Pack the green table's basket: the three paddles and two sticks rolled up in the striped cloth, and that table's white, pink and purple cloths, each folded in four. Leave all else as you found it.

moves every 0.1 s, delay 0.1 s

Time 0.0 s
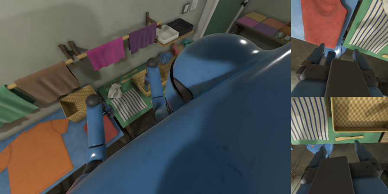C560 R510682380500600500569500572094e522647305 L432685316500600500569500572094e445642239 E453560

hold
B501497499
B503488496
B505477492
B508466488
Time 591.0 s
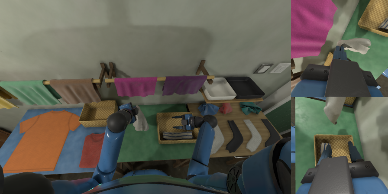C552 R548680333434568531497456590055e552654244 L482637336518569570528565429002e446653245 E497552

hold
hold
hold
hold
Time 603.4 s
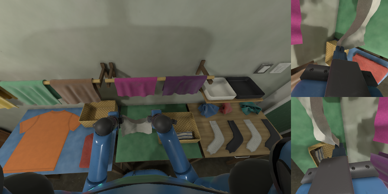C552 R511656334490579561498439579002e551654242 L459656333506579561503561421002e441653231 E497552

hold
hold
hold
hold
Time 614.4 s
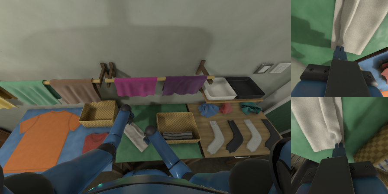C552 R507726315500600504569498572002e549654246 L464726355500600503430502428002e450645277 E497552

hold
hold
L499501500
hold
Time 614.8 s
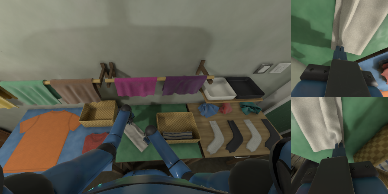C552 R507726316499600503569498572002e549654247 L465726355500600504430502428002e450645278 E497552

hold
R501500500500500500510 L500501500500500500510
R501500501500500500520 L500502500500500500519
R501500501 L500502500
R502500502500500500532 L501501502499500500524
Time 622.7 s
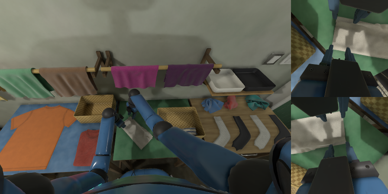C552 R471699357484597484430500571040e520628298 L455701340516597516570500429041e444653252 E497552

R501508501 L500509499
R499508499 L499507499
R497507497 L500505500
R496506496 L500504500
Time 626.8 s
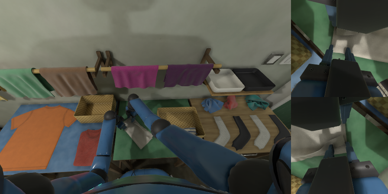C552 R469708355483597484430500571040e517626300 L455709341516597517570500429040e443653252 E497552

hold
hold
R501498500500500499494 L500500499500499499500
R501494499500500499490 L501498498502499498500
R500491497500500500490 L501496499503500496500
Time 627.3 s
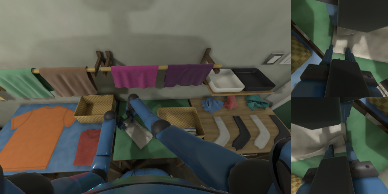C552 R469708355484598485430500571040e518626299 L455708341517597517570500429041e443653251 E497552

R499490495500500500490 L501495499504500496500
R497494492 L501497498505500495500
R495498490 L501499498505500494500
R494500490 L501500499505500495500
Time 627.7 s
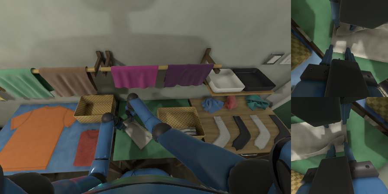C552 R469705353485598485430500571030e519630295 L455707340523595522571500429041e443653247 E497552

R495501490 L500500500504500497500
R497504494 L500501500502500498500
R498506498500500500503 L501502500
R499507499 L501503500
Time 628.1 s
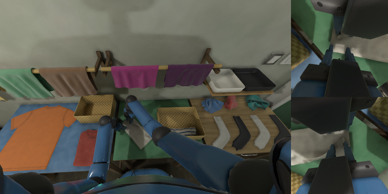C552 R467706349485598485430500571030e519632293 L456707340529592528570499429041e443654244 E497552

R500507500 L500503500
R500504500
R500501500500500500497
hold
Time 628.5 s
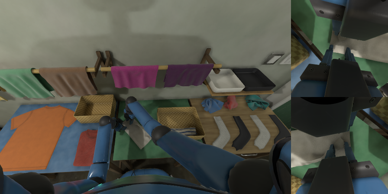C552 R466708349485598485430500571033e518631293 L456708340529592528570500429040e443654244 E497552

hold
R500501500500500500496
hold
R500500500500500501503
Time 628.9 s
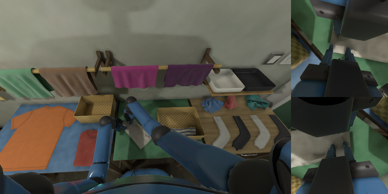C552 R466708349485598484430501571029e518631293 L456708340529592528570500429040e443654244 E497552

hold
R500501501500500500500
hold
hold
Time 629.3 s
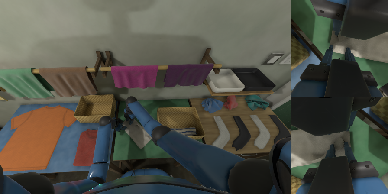C552 R466708349484598484430500571032e518631293 L456708340529592528570500429040e443654244 E497552

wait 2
R499501500
R499502500 L500502500
hold
R500501500
hold
R502501501
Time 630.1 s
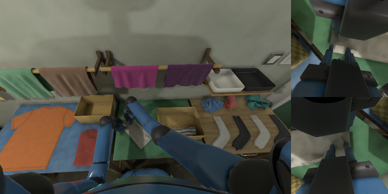C552 R466708349485598484430500571032e518631294 L456708340529592528570500429040e443654244 E497552

R503501503
R504502504
R504502505
R504502504
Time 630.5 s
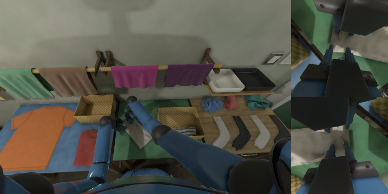C552 R468708350484598484430500571032e518631294 L456708340529592528570500429040e443654244 E497552

R504502504
R505503505
R505503505
R505503504
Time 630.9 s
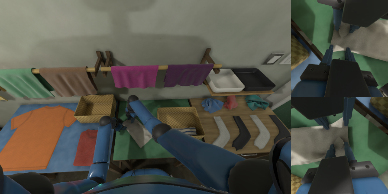C552 R469708352484598484430500571032e519630296 L456708340529592528570500429041e443654244 E497552

R505503504 L500501501
R505503504
R505503504
R504503504 L500502501
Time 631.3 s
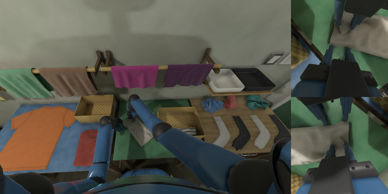C552 R471708354484598484430500571032e519629297 L456708340529592528570500429040e443654244 E497552

R504503504
hold
R502503501
hold
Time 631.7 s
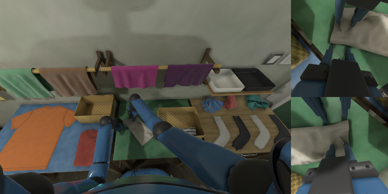C552 R472708355484598484430500571032e519628298 L456708340528592528570500429040e443654244 E497552

hold
R501495501500500500508 L501495501499500501500
R501487501 L501488502498501502500
R502484502 L501486503498503503500
R504485502 L502488502497504503497
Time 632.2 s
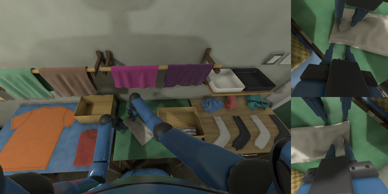C552 R473705355484598484430500571032e520629296 L456705340527593526570500428041e443653244 E497552

R508487502 L502490502497507503500
R511488503 L502490503497511504500
R514489505 L502491503496513505500
R516489507 L502492504496515505496
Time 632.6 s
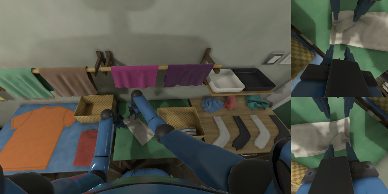C552 R477699357484598485430500571040e523631296 L457700342524595518559500420038e443653250 E497552

R517490506 L503494504497517504500
R518491506 L503494503497518504500
R518492506 L503494503497518504500
R516492505 L503495504498518503496
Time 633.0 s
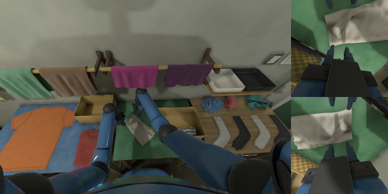C552 R484695359484598485430500571040e526633296 L458698343521598507536499407034e444652258 E497552

R515493504 L503497504499517503500
R513495503 L503498504500516503500
R512495503 L503499504501516503500
R510495502 L503499504502516503500
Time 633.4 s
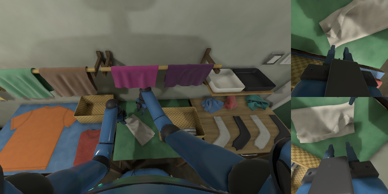C552 R491692361484598484430500571040e529634296 L459697345517598501511500401030e445650264 E497552

R509496502499501500500 L503500504502516503500
R510496502499502500500 L504500505502516503497
R510496502500503501500 L505499506502517504500
R509497502500503501500 L505500506502518504500
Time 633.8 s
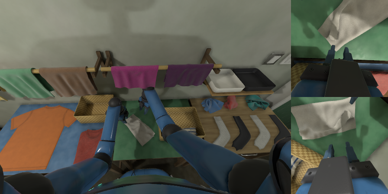C552 R495690362484597484432500573040e532634296 L461696347513599501485503401029e446649267 E497552

R509497501500504500500 L505500506502518503500
R508496501500504500500 L505499507501517503500
R508497501500504500500 L504499506501517503500
R507497502499504500500 L504500506501516503500
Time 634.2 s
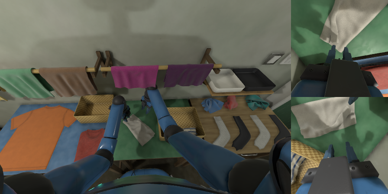C552 R499689363482597485435500576040e534635295 L463696350508600500462503408027e447648271 E497552

R507497502499504500500 L505500505501515503500
R507497502500504500500 L504500505501514503500
R506498500500503500500 L503500505500513503500
R505498500500502501500 L503499504500511503500
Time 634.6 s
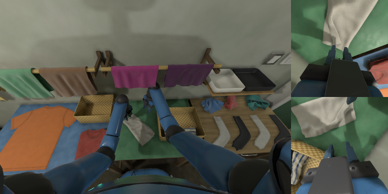C552 R502687363481597486440500580040e535636295 L465697352503600500441502420027e449646274 E497552

R504499500500502501500 L503499503500509502500
R503499500500502500500 L502500502500507501500
R502499500
L500499500500501500500
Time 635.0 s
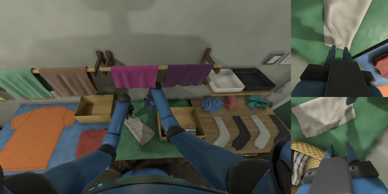C552 R504687363480597486443500582040e537636295 L466697354500600499429500429027e450645276 E497552

R500500500
hold
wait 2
L502502498501495500500
L503504495502491499497
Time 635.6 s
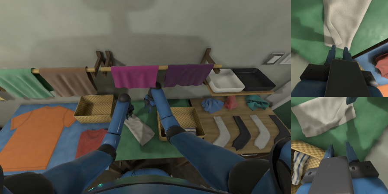C552 R504687364480597486443500582040e537636295 L466696354500600500430500429027e451645276 E497552

L503505493502488499500
L504505492503486499500
L504505493503486498500
L503507493502487498500
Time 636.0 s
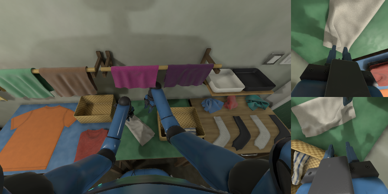C552 R504687364480597486443500582040e537636295 L468699351501600504445504417024e450647271 E497552

L503507495502489499500
L502507496501493499500
L501508498
L500509499500499500500
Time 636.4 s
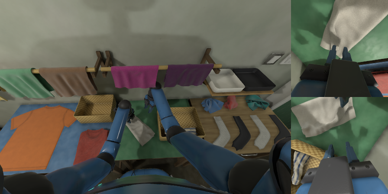C552 R504687364480597486443500582040e537636295 L469702349503600506457507410024e450649267 E497552

L500510499
L500510500
L500509500
L500506500
